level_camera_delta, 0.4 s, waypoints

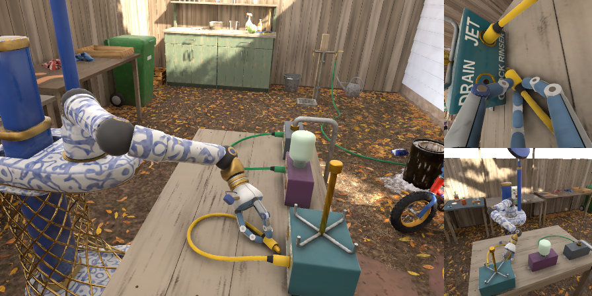R 135 587 677, 44 58 -69, -31 82 49, 18, tips 0 -17 148, 15 8 147, -15 9 147. Base. Camera 607, 1 44 90, 100 -3 0

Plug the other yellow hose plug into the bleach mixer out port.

R500503500500500500484t500496499i491495497m510494498 B500500500
